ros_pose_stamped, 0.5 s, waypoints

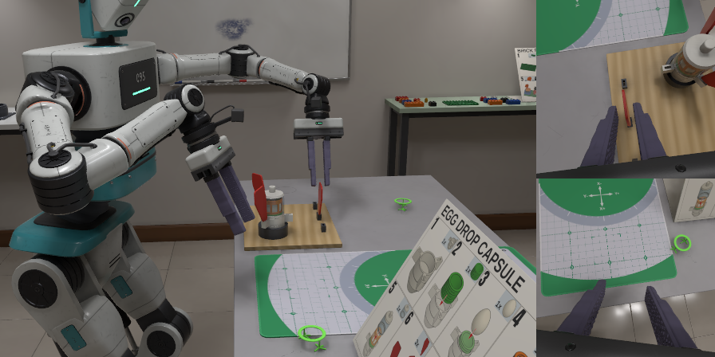R 439 -225 167, 42 -1 -91, -3 -100 0, 60. L 543 202 124, 10 -39 -91, -97 -25 0, 24. Base. Camera 715 -1294 589, -20 94 -29, 98 20 -1
right_pose: {position: {x: 0.4394, y: -0.2245, z: 0.1666}, orientation: {x: 0.976, y: -0.015, z: 0.216, w: 0.001}}
right_gripper: {position: 0.0598}
left_pose: {position: {x: 0.5434, y: 0.2017, z: 0.1237}, orientation: {x: 0.773, y: -0.599, z: 0.163, w: 0.128}}
left_gripper: {position: 0.0237}
base: {forward: 0.0000, left: 0.0000, turn_left: 0.000}

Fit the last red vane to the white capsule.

left_pose: {position: {x: 0.5435, y: 0.2024, z: 0.1077}, orientation: {x: 0.773, y: -0.599, z: 0.164, w: 0.127}}
left_gripper: {position: 0.0000}
base: {forward: -0.0002, left: 0.0000, turn_left: 0.000}
